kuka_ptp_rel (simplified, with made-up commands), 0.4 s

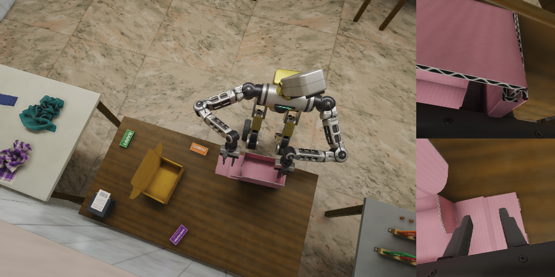R joints 73 62 -62 121 -115 88 54, 471 -256 898, 51 0 -86, 0 -100 0, 40. L joints 67 29 -75 114 45 -95 77, 463 69 803, 48 -1 -87, 1 100 -1, 14. Torso joints 281. Base. Camera 843 -202 2440, -31 -13 -94, -22 97 -6

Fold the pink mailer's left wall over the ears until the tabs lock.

L: PTP_REL {A1 -0.05, A2 0.11, A3 0.00, A4 -0.09, A5 -0.03, A6 0.17, A7 -0.12}
